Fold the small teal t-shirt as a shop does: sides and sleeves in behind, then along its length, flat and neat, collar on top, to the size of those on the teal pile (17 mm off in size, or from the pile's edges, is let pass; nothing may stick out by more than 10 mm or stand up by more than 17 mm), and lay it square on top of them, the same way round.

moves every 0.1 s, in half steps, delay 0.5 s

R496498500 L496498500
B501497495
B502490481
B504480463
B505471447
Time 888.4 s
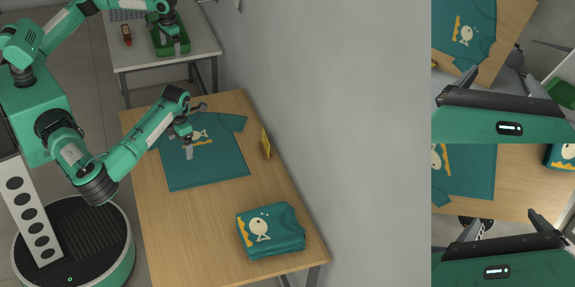C543 R464786548500600500554500416110e411743473 L448778687499600500446500584110e361735721

B506465438
B506463434
B506465437
B505471447
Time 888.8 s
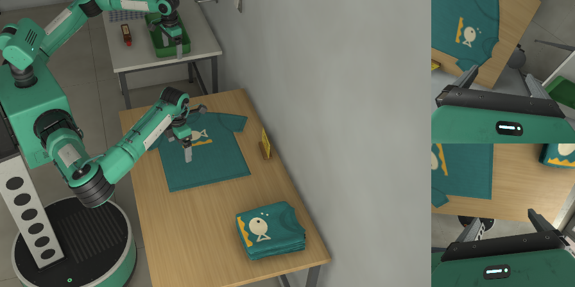C543 R464786538500600499549499413110e407743465 L454778678499600499451500587110e371735715

B504480462
B502490480
hold
hold
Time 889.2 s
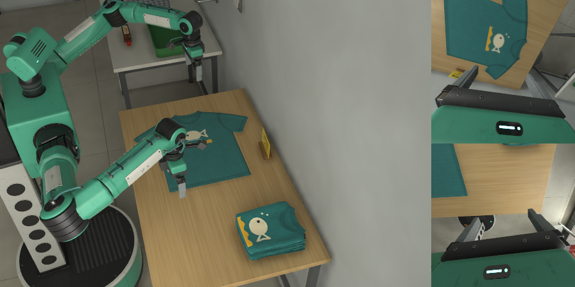C543 R461787498499600500532501405110e391743438 L477778637499600500467499595110e401735691

hold
hold
hold
L498498501
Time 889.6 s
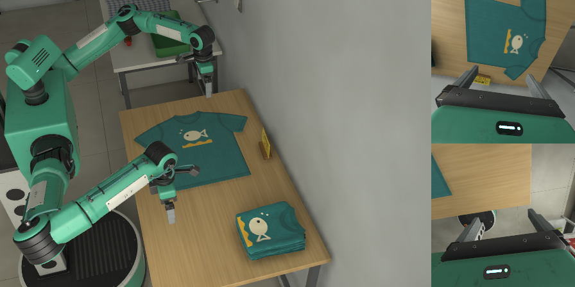C543 R457786485500600500526500403110e383742429 L483777622499600500474499597110e411735681

R497496503
hold
hold
hold
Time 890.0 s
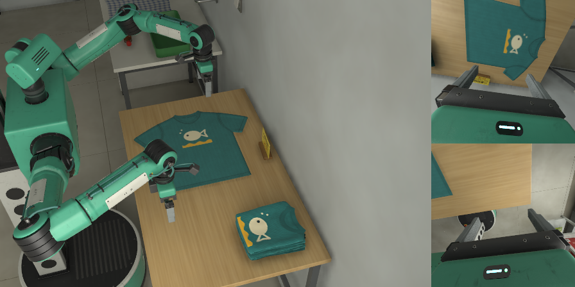C543 R457787485499600500526500403110e383743429 L483778622499600500474500597110e411735680

E504499
E524497
E553493
E578489
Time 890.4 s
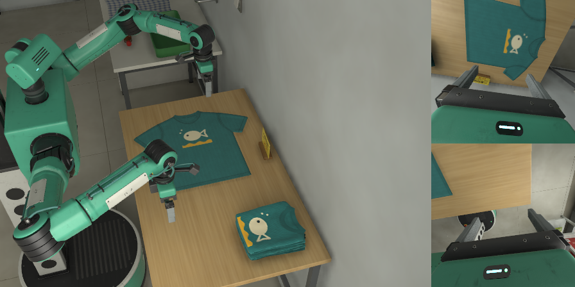C543 R457786485500600500526500403110e383743429 L483777622499600500474500597110e411735681

E584488
E566490
hold
hold
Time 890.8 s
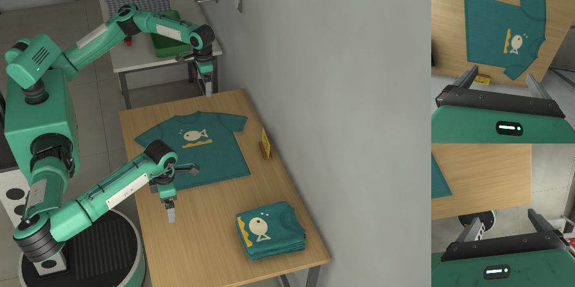C543 R457786485500600500526500403110e383743429 L483778622499600500474500597110e411735681

hold
hold
hold
hold
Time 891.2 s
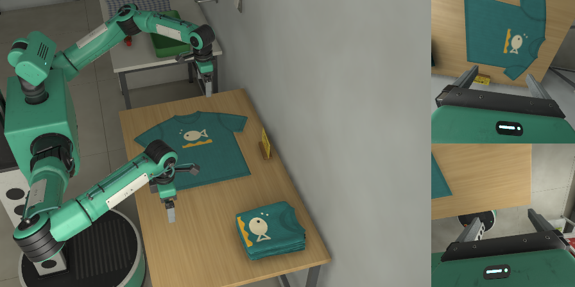C543 R457786485500600500526500403110e383743429 L483778622499600500474500597110e411735681

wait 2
R498500500502500500500
R500504496504498500500
R505510491506498499500
R507514489508496499500
R510520487510494499500
R514526488514492500500
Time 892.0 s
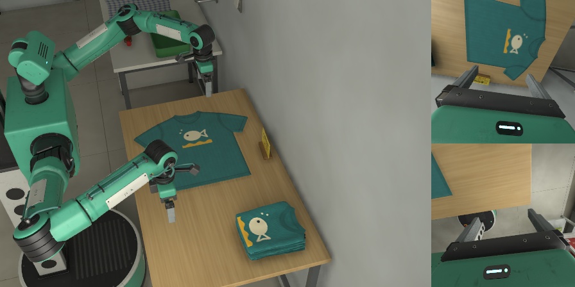C543 R457786485500600500526500403110e383743429 L483778622499600500474500597110e411735681

R519532490516490498500
R523538495516488498500e517564492
R526544503516486498500e529578495
R531550514518482498500e536586498
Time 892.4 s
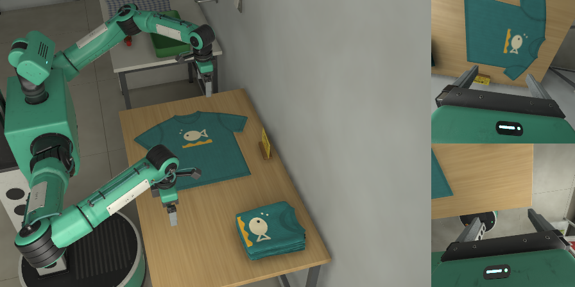C543 R459789483500600505528505404110e384750427 L483777622499600500474500597110e411735681

R536552523518478498500
R540554537519474496500e557592515
R544554552517470496500e568590524
R548548566515466494500e578580536
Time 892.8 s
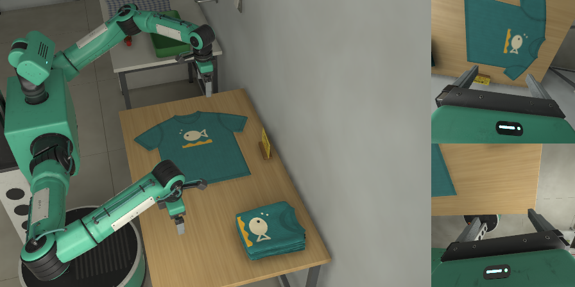C543 R464797481499599517535516408110e386763425 L483777622499600500474500597110e411735681

R553542581513462494500e585568545
R553536595511460491500e590554553
R553528607507458489500e597544564
R548518615505456489500e598528571
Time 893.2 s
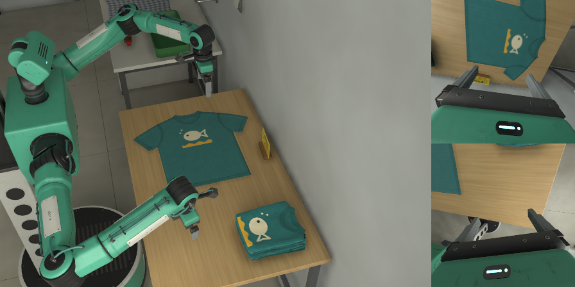C543 R472809487497595530551528418110e397781428 L483777622499600500474500597110e411735681

R546510618501454488500e595516576
R540500618498454486500e595498582
R534492617494454485500e590486586
R527486612490454485500e582470585
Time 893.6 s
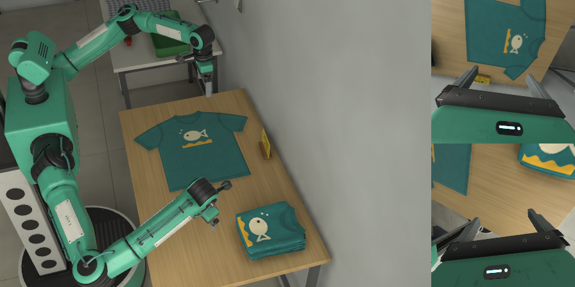C543 R484818505491593537572531439110e415793438 L484777622499600500474500597110e411735681

R522482603488456484500e572464583
R519478595488460484500e563456580
R514476584486464484500e553450575
R511474576484466484500e546448572
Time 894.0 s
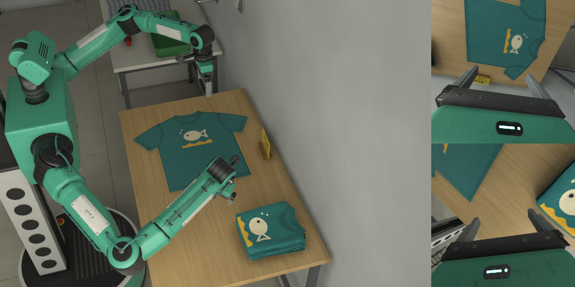C543 R493820530487593533591525467110e435793455 L484778622499600500474500597110e411735681

R510474564484470486500e538454569
R509472556485474488500e531454562 Le502498498
R507476545487478488500e524456553 Le502502498
R504478535487480490500e517466544
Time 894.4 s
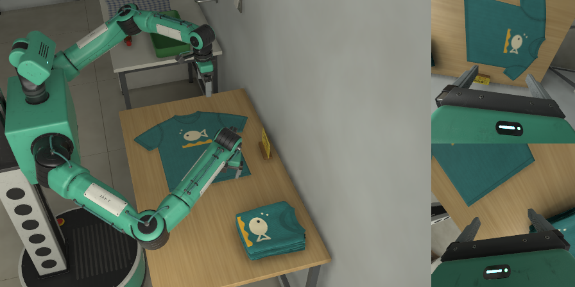C543 R498816551488597521599513495110e448784471 L484777622499600500474500597110e411735681

R503480527489486493500e512472536
R502486520493490493500e509480527
R501492512497494496500e506488519
hold
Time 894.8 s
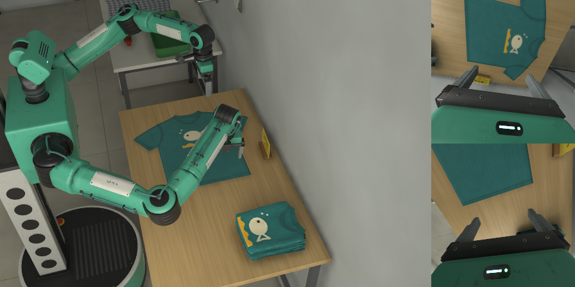C543 R501811563495600507599504516110e454774484 L483778622499600500474500597110e411735681

R498496500
hold
hold
hold
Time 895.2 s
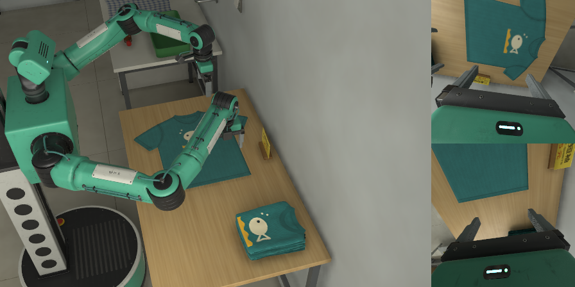C543 R502808569500600500597500525110e456769489 L483778622499600500474500597110e411735681

hold
R496498501
R496496501
R496496501
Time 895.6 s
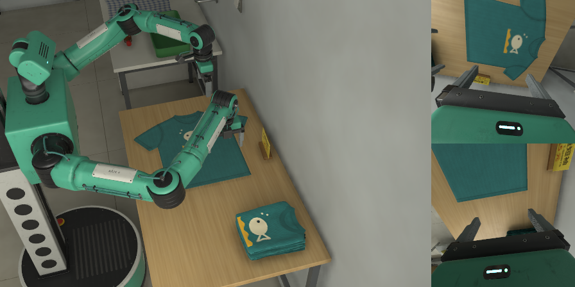C543 R502808569500600500597500526110e456768489 L483778622499600500474500597110e411735680

R496496501
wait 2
R498502502 L497506508500506500500
R500508502500500500496 L496516514500510500496
R500512504 L498524518500516500500
R501514506500500500496 L497528522500518500496
R501518506 L497532524500522500500
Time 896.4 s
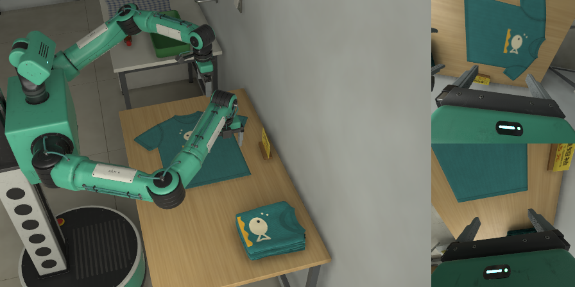C543 R502808569500600500597500526110e456768489 L483778622499600500474500597110e411735680

R501520504500500500496 L497536528500524500496
R501522506 L496538530500526500500
R501524506498500498495 L496544532500528500495
R501526506 L498548534500530498500e497528526
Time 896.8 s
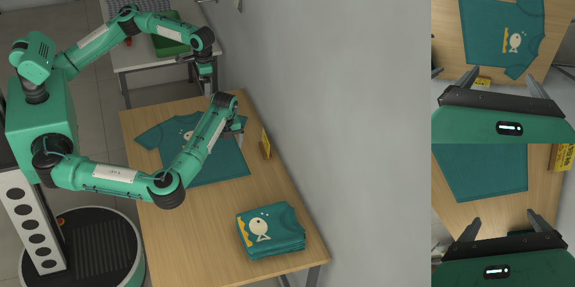C543 R502810569500600500597500526102e456770489 L484782625499600500484500599102e411738684

R501528506500500500495 L496550536500532500495e495526526
R503530506 L495552538500534500500
R503532508500500500495 L497556540500536500495
R503532508 L499558542500538500500
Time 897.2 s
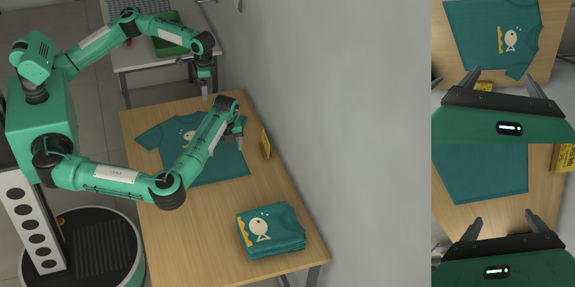C543 R503815570500600500597500526093e456772490 L483791631499600500503500600093e410744689

R503532508500500500494 L497556542500538500494
R503532506 L495558542500538500500
R503532506500500498495 L497560542500538500495e491534523
R503532506 L499560542500538500500
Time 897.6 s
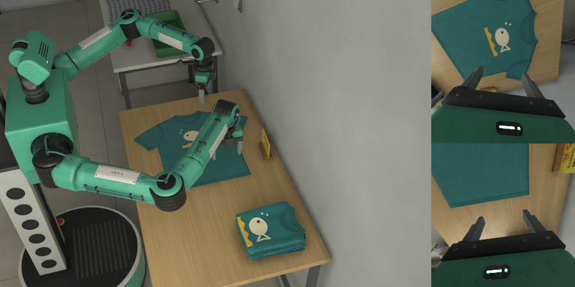C543 R504822572500600500597500526083e457775491 L483802639499600500528500596083e409750696

R503534506500500500495 L497558542500538498495
R503534506e503512512 L495558542500538500500
R503532508500500500495 L497554540500538500495
R503528506 L498554536500536500500
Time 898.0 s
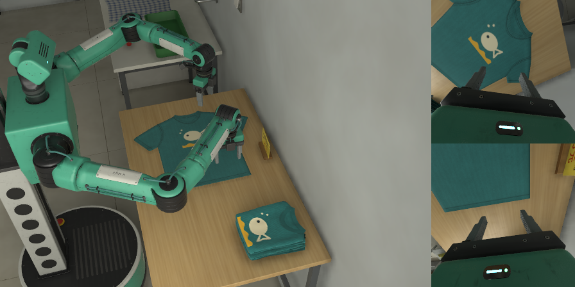C543 R505829573500600500597500526072e457779493 L483815648499600500553500585072e406757702

R501528504500500500496 L498552536500534498496
R501526504 L498548534500532498500e495524509
R501524506500500500497 L498544532500530500496
R501524504 L496540530500526500500
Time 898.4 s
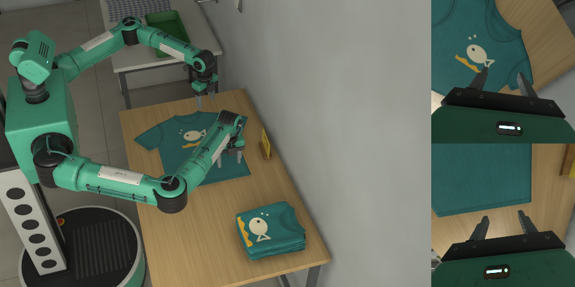C543 R506837575500600500597500526062e458781495 L483827656499600500575501566062e404764707

R501522504500500498497 L497538528500524500500
R501518504 L497534524500522500500
R501514504 L498528520500520500496
R502512502 L498524518500516498500
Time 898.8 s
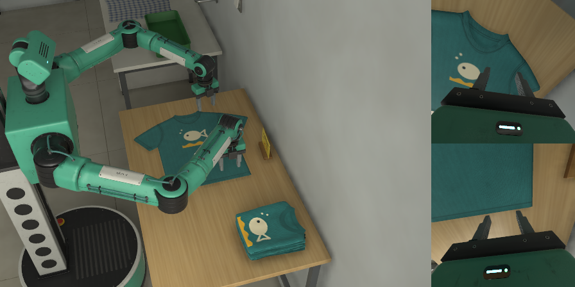C543 R507843576500600500597500526055e458784496 L483838664500600500588500547054e402770710

R500510502 L498520514500514498500
R498506500 L499510508
R498502500500500500497
R498498498500500500497
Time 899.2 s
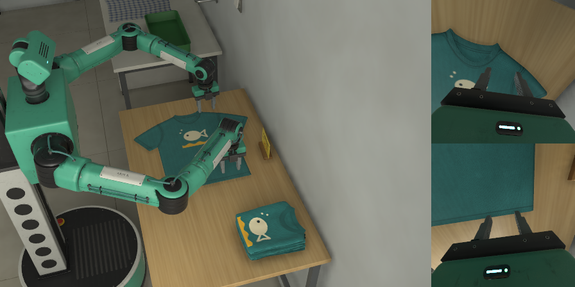C543 R508847577500600500597500526052e458787497 L483846669499600500595501532050e400774711

hold
hold
hold
hold
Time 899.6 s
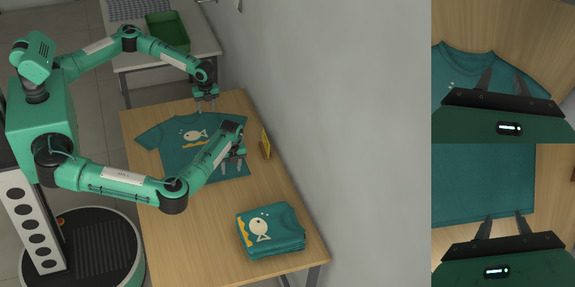C543 R508849577500600500597500526049e458787498 L483849671500600499597500526050e400776712

hold
R500498498 L496496498
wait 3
R500508498 L500506500
R502516496 L502514498
R502522496 L500520498
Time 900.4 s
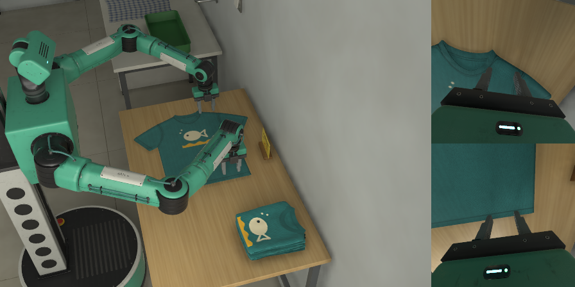C543 R508849577500600500597500526049e458787498 L483848671500600500597500526050e400776712

R500518498 L498518500
R498514498 L498512502
R498510500e503502510 L498508500
R498508500 L498504498
R498504500 L498504500
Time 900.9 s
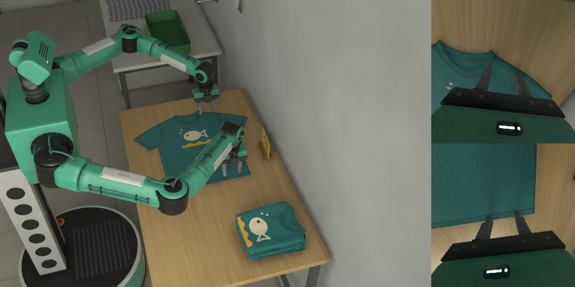C543 R509852576500600500597500526049e458789498 L483851670500600500597500526050e400777712

L498502500
R498500500
R498500500
hold
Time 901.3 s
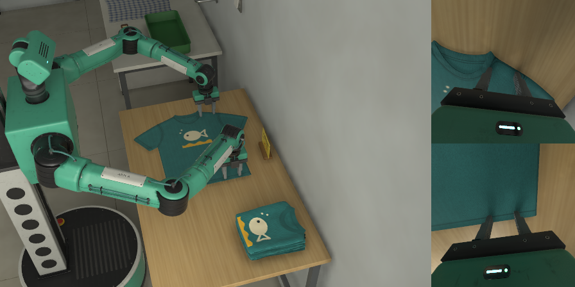C543 R509855576500600500597500526049e458789498 L483854671500600500597500526050e400778711

hold
R498500500 L498500500
R498502500 L498502500
L498502500
R498504500 L498502500
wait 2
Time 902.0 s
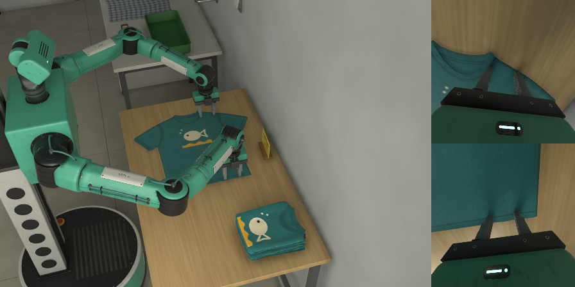C543 R509855576500600500597500526049e458790498 L483854671500600500597500526050e400779711

hold
hold
R498504500500500500495 L498502500502500500493
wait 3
R498504500500500500495 L500502500500500500496
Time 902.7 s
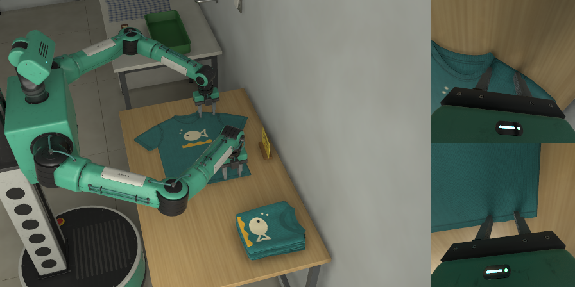C543 R509855576500600500597500526049e458790499 L483854671500600499597500526050e401779711

hold
hold
L498502500
R498504500500500500494 L498502500500500500494
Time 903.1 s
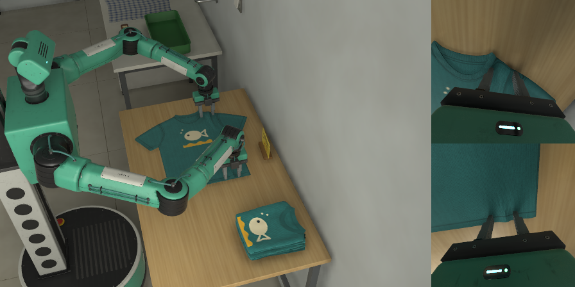C543 R509855576500600499597500526044e458790499 L483854671500600500597500526043e401779711

hold
hold
hold
R498504500500500500495 L500502500500500498496
hold
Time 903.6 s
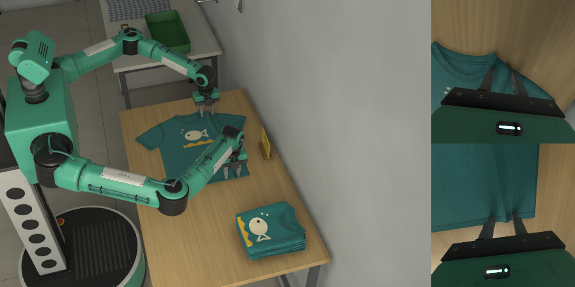C543 R509855576500600499597500526034e458790499 L483855671500600500597500526034e401779711

L498502500
hold
R498504500500500500495 L498502500500500500494
hold
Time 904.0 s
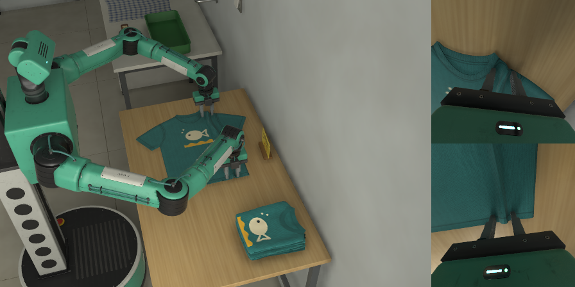C543 R509855576500600499597500526029e458790499 L483855671500600500597500526030e401779711

hold
hold
hold
hold
R498504498500500500493 L500502500500500500494
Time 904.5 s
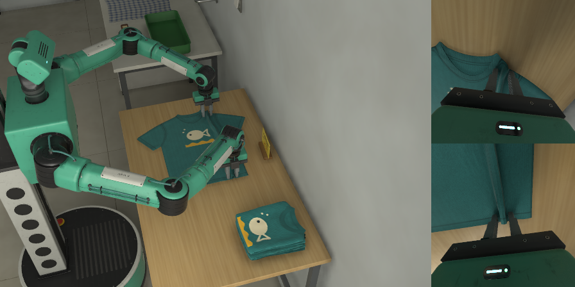C543 R509855576500600499597500526024e458790499 L483855671500600500597500526024e401779711

hold
hold
L498502500
R498504500500500500494 L498502500500500500494
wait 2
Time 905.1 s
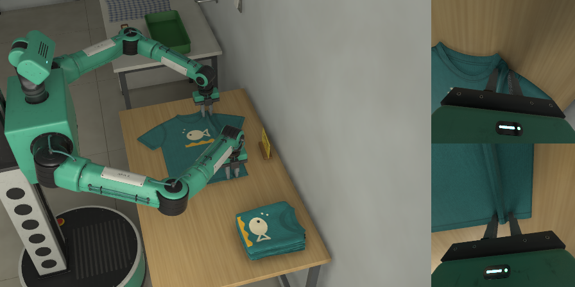C543 R509855576501600499597500526018e458790499 L483855671500600500597500526018e401779711

hold
R498504500500500500494 L498502500500500500494
R498504500500500500494 L498502500500500500494
hold
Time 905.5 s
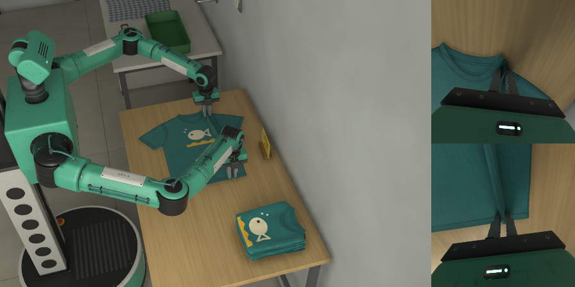C543 R509855576501600499597500526012e458790499 L483855671500600500597500526012e401779711

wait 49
R496492500e501506506 L498492500e504492497
R496482500e502492502 L498480500
R498468498 L500466500
R498456498 L498458500
R498450500 L498450500
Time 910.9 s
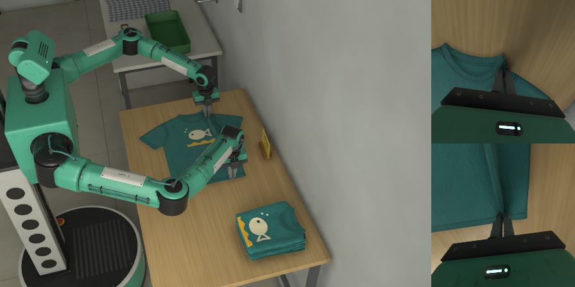C543 R509855576501600499597499526005e458790499 L483854671500600500597500526005e401779711

R498446500 L500446500
R500440500 L502440500
R500436500 L500438500e498470498
R500434500500500498500 L500432500502500496500e496466500
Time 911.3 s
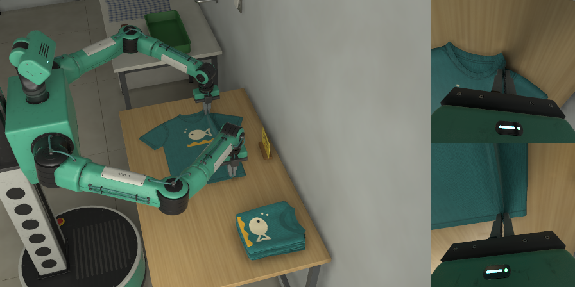C543 R509850576501600499597500526004e458787498 L483849671500600500597500526005e400776712

R502430500503500494500 L502430500503500494500e496468500
R502428500503500492500 L502428500503500492500e496468500
R504430500503500492500 L504428500501500492500
R504434500501500492500 L504432500501500492500
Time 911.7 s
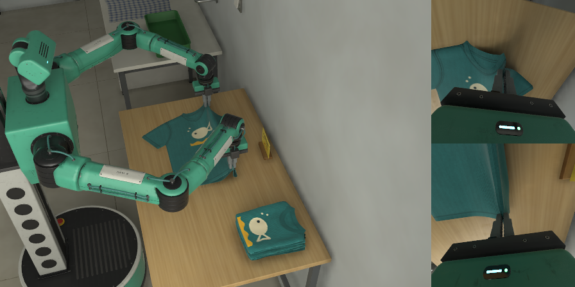C543 R509838577500600499597500526004e458782498 L484837671500600500597500526005e400770712

R504436500501500492500e501468506 L506436503503500492500
R504440502501500494500e498468502 L506440503503500492500
R504444500503500494500 L504442500501500494500
R504448500503500494500 L504448500501500494500
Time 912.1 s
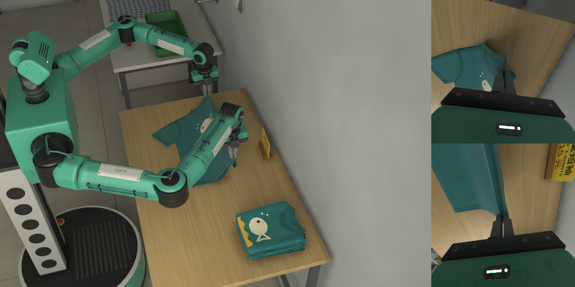C543 R510824577505600501597495525004e458776496 L485823671505600501596495526005e398763713

R504456500501500494500 L504456500503500494500
R502464500501500494500 L502464500
R502472500 L502472500500500496500
R500482500 L500482500
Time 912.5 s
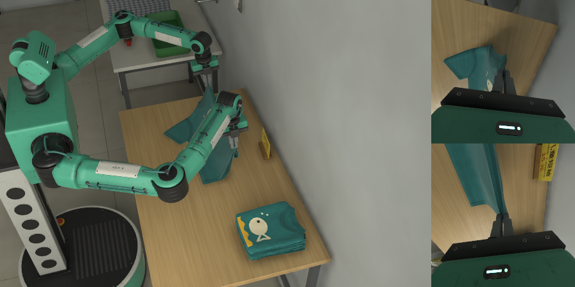C543 R511811577510599502596490525004e458769496 L486810671510599502596490526005e397757713

hold
hold
hold
hold
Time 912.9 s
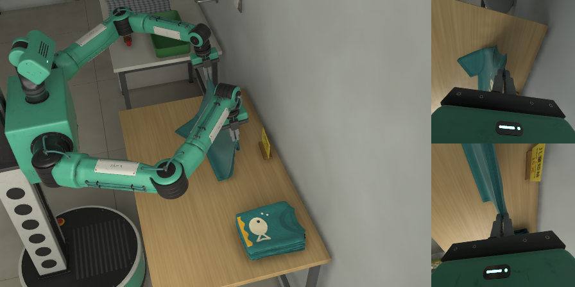C543 R512804577513599503596486525004e458766496 L487802672513599504596487526005e396755712

hold
hold
hold
hold
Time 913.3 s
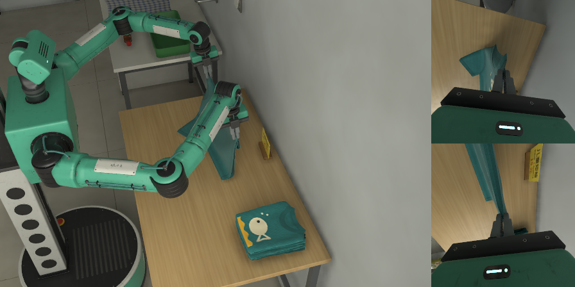C543 R512803578513599503596486525004e458766497 L487802672514599503596486526005e396754713

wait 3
R500488500500500498500 L500488500
R502478500500500496500 L502478500500500496500e505490493
R504468500501500494500 L504468500503500494500e501482492
R506462501501500494500 L506462503503500494500
R510456501503500492500 L510454503503500492500
R514454504503500492500 L514452504501500492500
R516450504503500490500e500474514 L518448504501500490500
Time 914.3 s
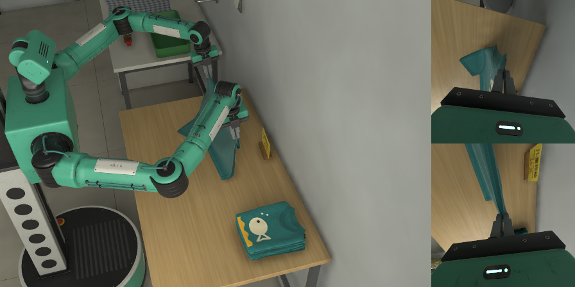C543 R513801578514599503596485525004e458765497 L488800672514599503596485526005e396753712

R518448504501500490500e498474514 L520448504503500490500
R522446505501500490500e500474520 L522448505503500490500
R525448507503500490500e500480520 L523448507503500490500
R527450507503500488500e500480520 L527450507503500488500
